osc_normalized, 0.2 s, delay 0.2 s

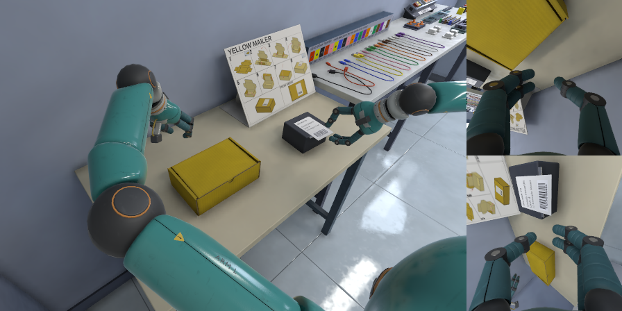R 549 -190 944, 63 26 -73, -73 -11 -67, 25, tips 0 -21 145, 12 21 147, -12 21 147. L 716 239 980, 34 -35 -87, 61 79 -8, 30, tips 0 24 145, 12 -23 147, -12 -23 146. Base. Camera 114 376 1444, 65 -34 -68, -46 -89 0

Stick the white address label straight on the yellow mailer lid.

[0.013, -0.032, -0.175, 0.022, -0.153, -0.003, 0.58, 0.000, 0.000, 0.000, 0.000, 0.000, 0.000, 0.000, 0.000, 0.000, 0.000, 0.000, 0.000, 0.000, 0.000, 0.000, 0.52, 0.000, 0.000, 0.000, 0.000, 0.000, 0.000, 0.000, 0.000, 0.000, 0.000, 0.000, 0.000]
